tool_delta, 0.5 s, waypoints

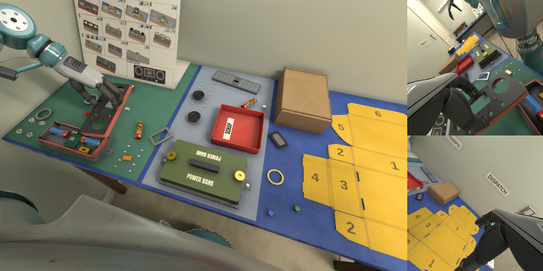R 500 157 2, 0 100 0, 31 0 95, 96, tips 15 -12 123, 21 106 124, 4 106 125. L -298 370 358, 0 100 0, -99 0 10, 56, tips 14 -15 124, 24 -84 125, 7 -87 125. Base. Head 18 57. Camera 470, 0 84 54, 100 0 0

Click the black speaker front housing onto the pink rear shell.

L526539499501501432485t502479496i499509499m500511498 B500500500
